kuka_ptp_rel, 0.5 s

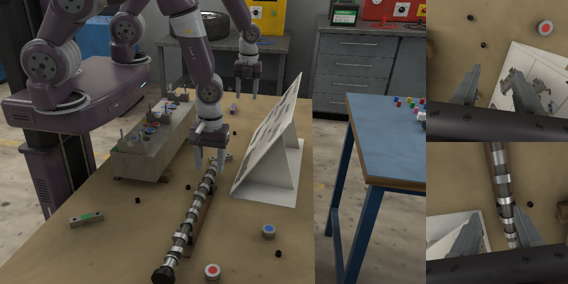R joints -15 33 30 100 0 18 -75, 410 -98 121, 0 0 -100, -100 1 0, 50. L joints 19 30 28 91 0 31 -106, 443 320 171, 0 0 -100, 100 6 0, 50. Torso joints 795. Base. Camera 604 -838 627, -21 84 -49, 97 24 0

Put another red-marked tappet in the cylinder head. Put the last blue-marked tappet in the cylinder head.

R: PTP_REL {A1 0.23, A2 -0.07, A3 0.09, A4 0.13, A5 0.13, A6 -0.22, A7 -0.35}
L: PTP_REL {A1 0.06, A2 -0.42, A3 0.07, A4 0.39, A5 -0.07, A6 -0.11, A7 0.00}
SET_base({forward 27.7, left -25.2, turn_left -0.05})
